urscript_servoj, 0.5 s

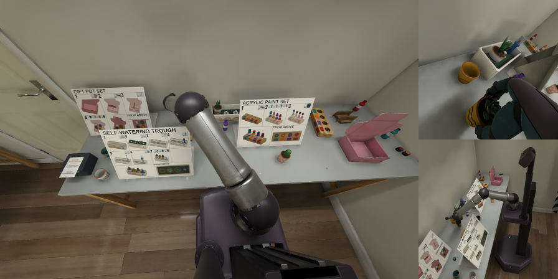R joints -36 62 -8 63 -32 66 118, 625 210 885, 1 0 -100, 34 -94 0, 46, tips 15 15 124, 24 76 125, 6 76 125, -9 41 57, -21 41 52. Torso joints 716. Base. Camera 13 151 1589, 54 -4 -84, -6 -100 0
servoj([-0.6206, 1.0897, -0.1425, 1.0993, -0.5585, 1.1532, 2.0513])
rq_move(133)
set_thumb([0.015, 0.015, 0.124])
set_index([0.024, 0.076, 0.125])
set_middle([0.006, 0.076, 0.125])
set_ring([-0.009, 0.041, 0.057])
set_little([-0.021, 0.041, 0.052])
set_torso([0.716])
set_base([0.000, 0.000, 0.0000])

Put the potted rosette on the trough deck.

servoj([-0.5505, 0.9228, -0.1511, 1.1908, -0.5954, 1.1080, 1.8647])
rq_move(173)
set_thumb([0.016, 0.038, 0.120])
set_index([0.023, 0.065, 0.123])
set_middle([0.006, 0.064, 0.122])
set_ring([-0.010, 0.043, 0.056])
set_little([-0.021, 0.041, 0.051])
